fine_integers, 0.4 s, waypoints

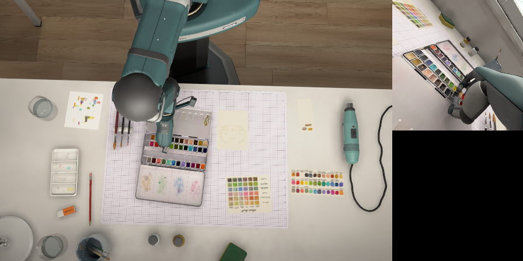R 345 -155 771, -3 -8 -100, 91 -41 0, 6, tips 18 31 107, 18 61 108, 7 44 64. Camera 573 -121 2021, -18 6 -98, 29 96 0
34463,-15520,77089,25993,16763,-1026,604,1754,3142,10698,1832,6068,10802,658,4423,6442

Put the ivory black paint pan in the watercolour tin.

34471,-15519,76479,25989,16763,-1024,0,1822,3372,10486,1901,5636,10593,660,4431,6445
